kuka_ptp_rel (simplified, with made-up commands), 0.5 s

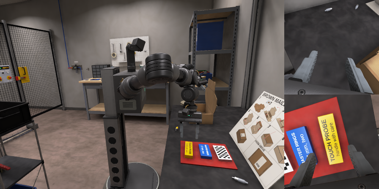R joints 131 54 -132 126 -81 11 73, 408 -429 82, -3 -18 -98, -99 16 0, 60. L joints 107 48 -105 96 -36 9 -84, 673 224 165, 51 -57 -65, -75 -66 -1, 53. Torso joints 659. Base. Camera 281 -1149 476, -13 96 -24, 99 13 -5

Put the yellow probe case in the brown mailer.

R: PTP_REL {A1 -5.59, A2 0.54, A3 -0.67, A4 -0.87, A5 2.64, A6 -5.30, A7 -0.03}
L: PTP_REL {A1 -0.04, A2 -0.18, A3 -0.02, A4 -0.18, A5 -0.01, A6 0.02, A7 0.01}
